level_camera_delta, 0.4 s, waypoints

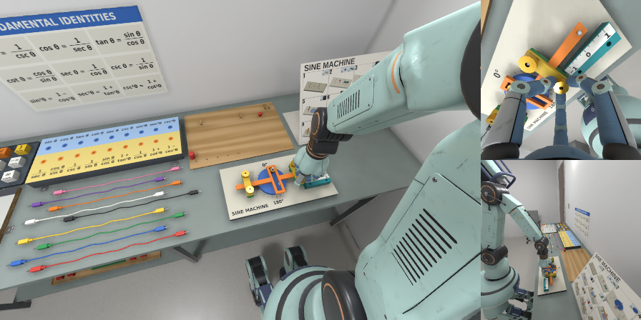R 202 566 301, 0 100 0, 39 1 -92, 19, tips 0 -16 146, 15 10 146, -15 9 146. Base. Camera 635, 0 84 55, 100 0 0

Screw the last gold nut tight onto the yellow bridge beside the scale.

R500499500500532500507t500495500i504503500m496502500
